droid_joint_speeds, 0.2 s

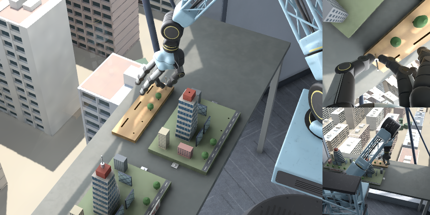R joints 42 49 32 107 -40 32 -27, 690 -173 51, 7 6 -100, 74 66 9, 8, tips 0 -17 176, 30 107 170, 0 14 178, -30 106 170. Torso joints 501. Base. Camera 99 1195 1466, 28 -63 -72, -91 -41 0

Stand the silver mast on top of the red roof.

[0.13, -0.28, 0.20, 0.07, 0.20, 0.22, -0.12, 1.00, 0.000, 0.000, 0.000, 0.000, -0.007, 0.004, 0.000, 0.000, 0.000, 0.000, 0.000, 0.000, 0.000, 0.000, 0.000, 0.00]
